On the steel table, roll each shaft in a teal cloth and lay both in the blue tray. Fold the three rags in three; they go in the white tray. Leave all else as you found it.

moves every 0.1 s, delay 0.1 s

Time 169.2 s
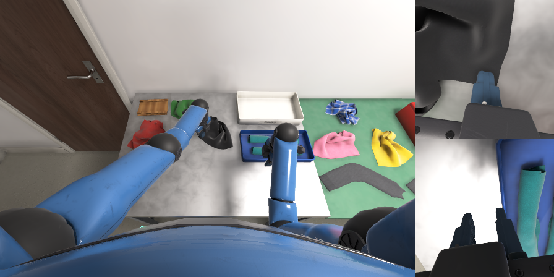C560 R565694331500600500497500600030e555653254 L491717378500600500434500425000e468623310 E500560

L502495502500500500534
L504497502
L504498501500500500540
L504498501500500500539
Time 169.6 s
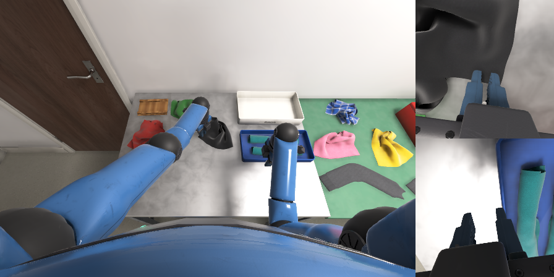C560 R565694331500600500497500600030e555653254 L492715379501600500434501425011e468622310 E500560

L503500501
hold
hold
L500500499
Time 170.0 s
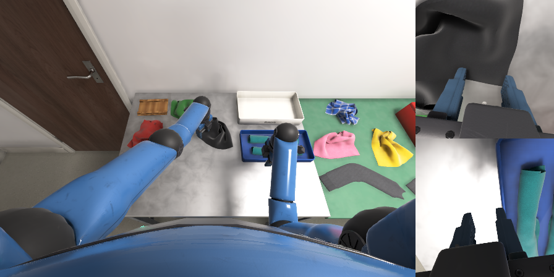C560 R565694331500600500497500600030e555653254 L493714379501600500434500425050e469620311 E500560

hold
hold
hold
L501501499500500501503
L502503499500501501496
